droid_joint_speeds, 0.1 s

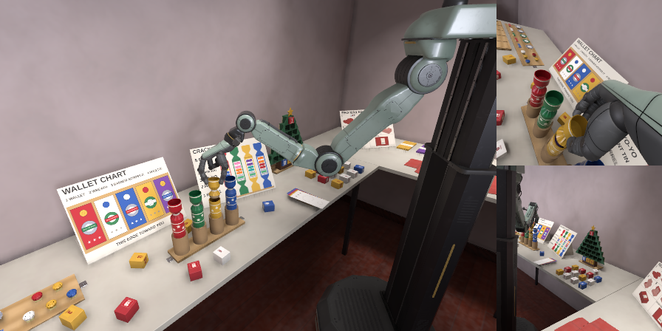R joints -3 35 88 3 -85 11, 777 75 252, 1 16 -99, 100 -8 0, 37, tips 19 27 148, 31 82 150, 8 84 150, -13 52 68. Torso joints 699. Base. Camera 521 952 727, 12 -90 -42, -99 -12 -2

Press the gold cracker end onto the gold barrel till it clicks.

[-0.01, -0.02, -0.01, -0.01, 0.03, 0.00, 0.81, 0.000, 0.000, 0.000, 0.000, 0.000, 0.000, 0.000, 0.000, 0.000, 0.000, 0.000, 0.000, 0.000, 0.000, 0.000, 0.00]
